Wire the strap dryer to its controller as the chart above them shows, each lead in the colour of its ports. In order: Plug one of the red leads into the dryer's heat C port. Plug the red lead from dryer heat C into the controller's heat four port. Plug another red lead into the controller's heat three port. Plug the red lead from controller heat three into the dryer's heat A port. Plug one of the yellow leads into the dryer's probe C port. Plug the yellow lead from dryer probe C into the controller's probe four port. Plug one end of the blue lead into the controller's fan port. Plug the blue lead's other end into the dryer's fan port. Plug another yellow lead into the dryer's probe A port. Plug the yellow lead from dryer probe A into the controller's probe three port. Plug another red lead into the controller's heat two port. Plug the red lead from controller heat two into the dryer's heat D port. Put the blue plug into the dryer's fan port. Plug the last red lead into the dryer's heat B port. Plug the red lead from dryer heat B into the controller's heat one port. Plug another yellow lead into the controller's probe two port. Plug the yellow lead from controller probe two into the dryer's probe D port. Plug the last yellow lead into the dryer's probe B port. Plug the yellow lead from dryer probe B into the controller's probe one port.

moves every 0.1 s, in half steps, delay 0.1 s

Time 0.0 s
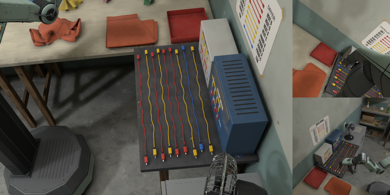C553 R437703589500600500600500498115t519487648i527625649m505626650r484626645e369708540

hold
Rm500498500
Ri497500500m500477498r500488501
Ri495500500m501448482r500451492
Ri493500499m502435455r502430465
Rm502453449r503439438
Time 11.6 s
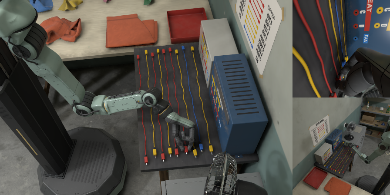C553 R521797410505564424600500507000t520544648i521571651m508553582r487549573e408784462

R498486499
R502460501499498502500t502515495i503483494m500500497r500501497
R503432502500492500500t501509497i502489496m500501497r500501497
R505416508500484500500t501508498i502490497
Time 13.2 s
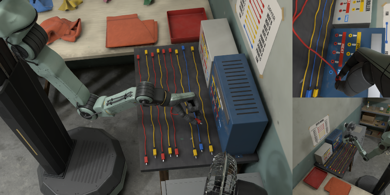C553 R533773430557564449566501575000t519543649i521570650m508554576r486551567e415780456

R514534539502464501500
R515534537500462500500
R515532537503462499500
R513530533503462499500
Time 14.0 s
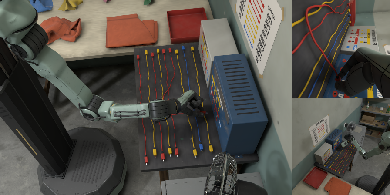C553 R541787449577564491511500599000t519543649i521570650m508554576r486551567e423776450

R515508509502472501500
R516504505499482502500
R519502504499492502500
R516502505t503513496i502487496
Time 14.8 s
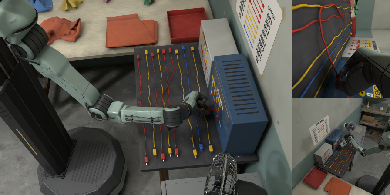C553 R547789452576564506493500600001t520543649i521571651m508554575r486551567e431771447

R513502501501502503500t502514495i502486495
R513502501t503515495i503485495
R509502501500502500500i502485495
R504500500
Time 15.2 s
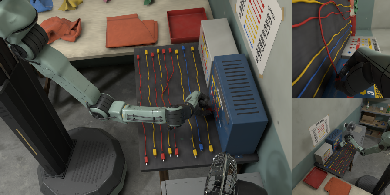C553 R549789452576565505494500600000t520543649i522571651m508554576r486551567e433769447

R504500500
R507500500499500497500
R507500500t502518494i503483494
Rt502520493i504480493
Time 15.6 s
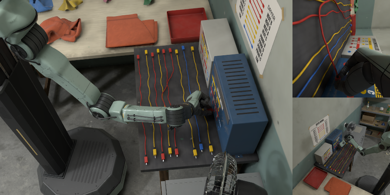C553 R550789452576564505494500600000t521543649i521571651m508554575r486551567e433769447

Rt502523492i504477491
Rt502526490i504474489
R504502500t502528489i504472488
Rt503529488i506470487
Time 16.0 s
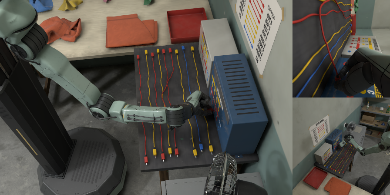C553 R550789452577564505494500600000t521544649i521570651m508554575r486551567e433769447

R507502500500500496500
R508504498500500493500
R511504497501500494500
R513502498
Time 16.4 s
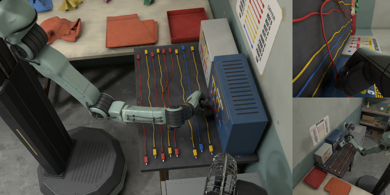C553 R550789452578562505494500600000t521544648i521570650m508554575r486551567e432770447

hold
hold
R514502499500502496500
R518504497499502495500
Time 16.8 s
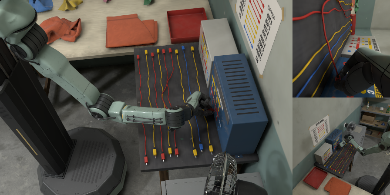C553 R551789452579561506494499600000t521544648i521570650m508554575r486551567e432770447

R518504497
R517502499499500497500
hold
hold
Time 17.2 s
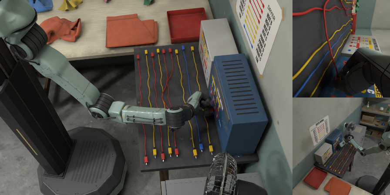C553 R552789451580559505493500600000t521544648i521570650m508554575r486551567e433769447

R513504498t501522492i504477491
R510502499t500508498i501492498
R509502501t500499500i500501500
R506502501
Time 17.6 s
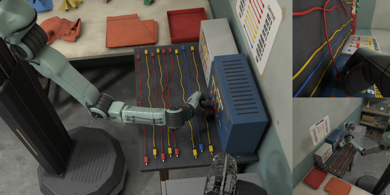C553 R552789451580559505494500600000t521543649i521571651m508554575r486551567e432770447

R504502500t500499500
R497498501i500500499
R492486502t500498500i499503500
R489472503501502503500t499495499i499505499m500498503r500499504
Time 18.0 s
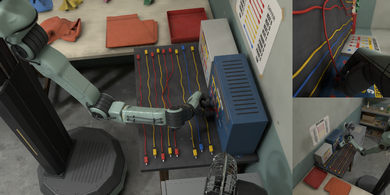C553 R551788452581559505494500600004t521541649i521573650m508554576r486551567e432770447

R486464508501508510500t499495499i500504500m500499505r500499506
R486466515499514518500t499497500i500501500m500499510r500499506
R487470522500520523500r500499507
R487474529501524526500m500500504r501499506
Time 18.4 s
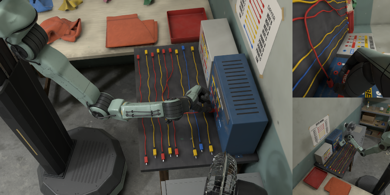C553 R548781454573568497504500600009t520536649i521576650m508552585r486550574e433770450

R487480537502524527500m500500503r501498505
R487486541504524528500t499500500m500500503
R484492546506524529500
R483496551507522527500m500500503r500500501
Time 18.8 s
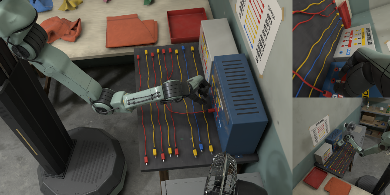C553 R544778463555583487523500597009t520537649i521576650m508552588r487548579e436769455

R486500555508522526500
R485502559508524526500
R483506562510524527500
R481508563512524526500
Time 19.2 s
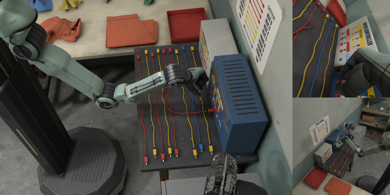C553 R539780476534593484540501591008t519537649i521576650m508552590r487548580e438768462

R481510566513524524500
R480510568513522524500
R478510568514522523500
R478510568516524524500
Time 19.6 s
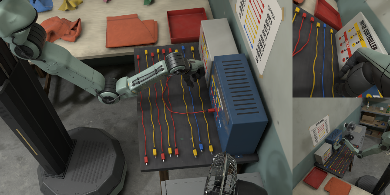C553 R534782491514599490556501583008t519537649i521576650m508552590r487548580e439768468

R478510568517524522500
R478510568518524520500
R476510567518524520500
R474510566521524520500
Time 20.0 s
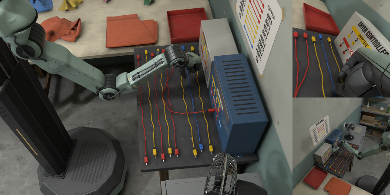C553 R528784507496600502571502571008t519537649i521576650m508552590r487548580e437768474

R475508564522524518500
R474506562522522518500
R474506562523522516500
R475506557524524514500
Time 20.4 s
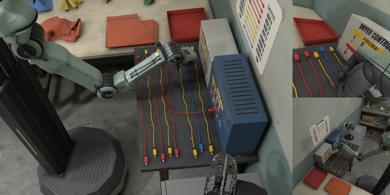C553 R522786522484597520582502557008t519537649i521576650m508552590r487548580e433771477

R475506553524524514500
R476506551524524514500
R478506548525524513500
R480506541526524511500
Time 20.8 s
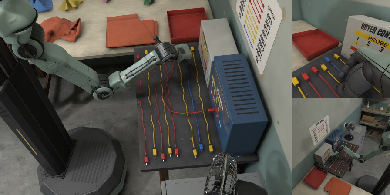C553 R517787533479590538590502543008t519537649i521576650m508552590r487548580e428774478

R480506537527524509500
R482508534525524508500
R486510527526524507500
R489510522526524507500
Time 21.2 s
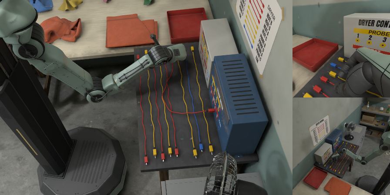C553 R512788542483577561597502524008t519537649i521576650m508552590r487548580e417780478

R493510515523520505500
R498512508520516502500
R500512504513510501500
R502512504
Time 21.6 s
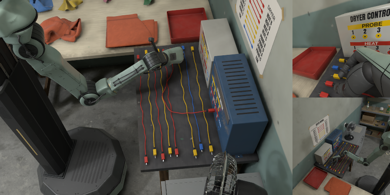C553 R512790545490567573599502512008t519537649i521576650m508552590r487548580e410783476

R502508501502502501500
hold
hold
hold
R502510508498498499500
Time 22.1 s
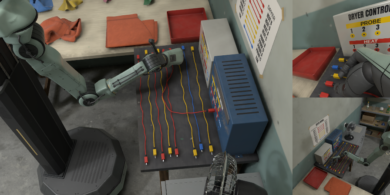C553 R512791546490566574599503511008t519537649i521576650m508552590r487548580e409783476

R502522515
R500526512498498499500
R499526506
R498516515
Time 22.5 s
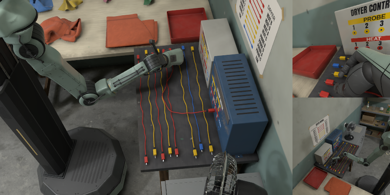C553 R512795548489567573599502512008t519537649i521576650m508552590r487548580e409783477

R496508526
R496502530
R496502530
R497502524
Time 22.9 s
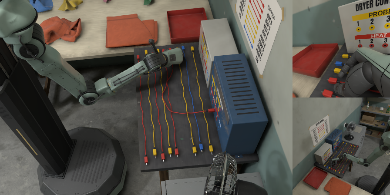C553 R512797553489568573599502513008t519537649i521576650m508552590r487548580e409783479

R499504513
R499508506r499500500
R499510502
R499510502
